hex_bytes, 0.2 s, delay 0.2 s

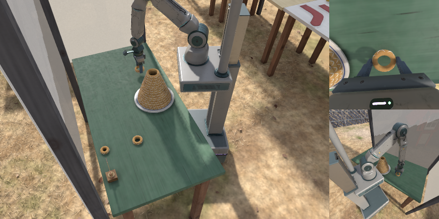R -181 1151 1411, -1 100 0, -37 -1 93, 67. Base. Camera 1207, 0 75 66, 100 0 0

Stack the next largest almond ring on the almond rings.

7F97026038027F8801669800800800
